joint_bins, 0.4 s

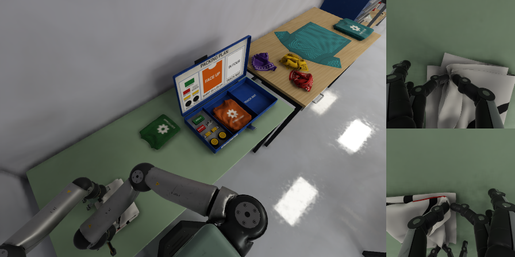R joints 82 -21 -112 76 -68 -13 97, 417 195 31, 18 6 -98, -1 100 6, 0, tips 0 -11 144, 23 78 145, 0 6 144, -23 78 145. L joints 91 18 -124 82 -57 -7 -115, 611 150 27, 21 10 -97, 0 -100 -10, 4, tips 0 12 143, 23 -81 143, 0 -10 145, -23 -81 143. Torso joints 776. Base. Camera 153 -86 1053, 38 -36 -85, -66 -75 3

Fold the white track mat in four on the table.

128 128 128 128 128 128 128 0 128 128 128 128 128 128 128 128 128 128 128 128 129 126 127 127 125 127 129 84 128 142 130 128 116 120 128 110 132 128 118 120 128 128 128 128
